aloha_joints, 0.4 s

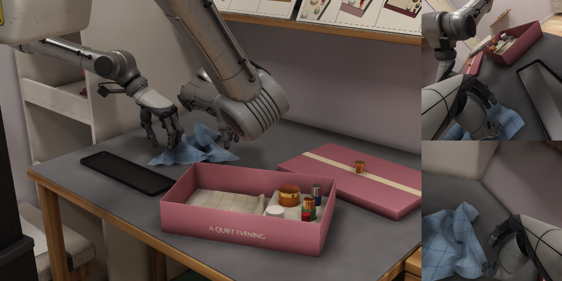R joints 23 23 -56 89 2 -58 55, 602 -87 49, 1 0 -100, 98 20 1, 34, tips 14 26 134, 25 76 135, 7 76 135, -11 44 72. L joints 36 40 -75 102 58 -33 -23, 491 49 52, 5 -9 -99, -9 99 -9, 34, tips 14 -25 134, 25 -75 135, 7 -76 135, -11 -43 72. Torso joints 924. Base. Camera -557 -818 595, 77 52 -37, 55 -83 -3
[0.628, 0.697, -1.313, 1.778, 1.019, -0.572, -0.393, 0.33, 0.014, -0.025, 0.134, 0.025, -0.075, 0.135, 0.007, -0.076, 0.135, -0.011, -0.043, 0.072, 0.409, 0.409, -0.976, 1.550, 0.033, -1.006, 0.960, 0.33, 0.014, 0.026, 0.134, 0.025, 0.076, 0.135, 0.007, 0.076, 0.135, -0.011, 0.044, 0.072, 0.924, 0.000, 0.000, 0.000]

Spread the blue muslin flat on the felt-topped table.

[0.814, 0.668, -1.430, 1.693, 1.394, -0.665, -0.749, 0.33, 0.014, -0.025, 0.134, 0.025, -0.075, 0.135, 0.007, -0.076, 0.135, -0.011, -0.043, 0.072, 0.409, 0.409, -0.976, 1.551, 0.033, -1.005, 0.960, 0.32, 0.014, 0.025, 0.134, 0.025, 0.076, 0.135, 0.007, 0.076, 0.135, -0.011, 0.044, 0.072, 0.924, 0.000, 0.000, 0.000]
